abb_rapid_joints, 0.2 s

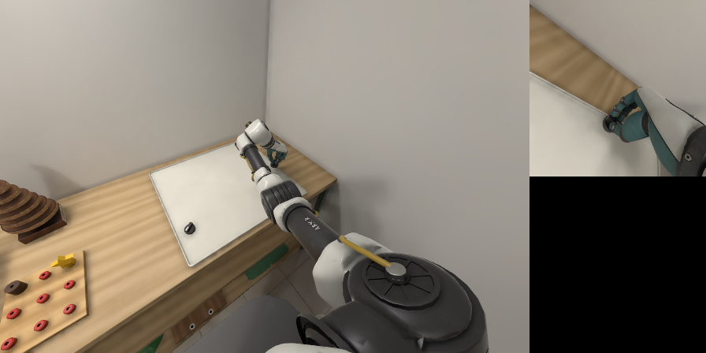R joints 56 16 42 -27 -89 79, 595 -493 64, 0 0 -100, -4 -100 0, 6, tips 15 36 124, 23 58 125, 4 56 125, -9 41 58, -21 40 53. Torso joints 308. Base. Head -36 41. Camera 93 -53 611, 57 -43 -70, -58 -81 4
MoveAbsJ [56.1,15.7,41.9,-26.9,-88.5,79.1], vmax, fine, tool0;
g_MoveTo 6.1;
Set_thumb [15.0,35.8,124.0];
Set_index [23.2,57.6,125.4];
Set_middle [4.2,56.2,125.3];
Set_ring [-9.5,40.8,57.7];
Set_little [-21.1,39.6,52.9];
Set_torso [308.4];
Set_base [0.0,0.0,0.0];
Set_head [-35.5,41.4];

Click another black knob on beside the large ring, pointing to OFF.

MoveAbsJ [52.3,17.1,52.7,-23.5,-89.5,68.2], vmax, fine, tool0;
g_MoveTo 0.0;
Set_thumb [18.1,62.9,112.1];
Set_index [21.2,42.8,119.2];
Set_middle [5.5,41.8,118.2];
Set_ring [-10.4,41.8,56.7];
Set_little [-21.1,40.6,51.9];
Set_base [0.0,-0.1,0.0];
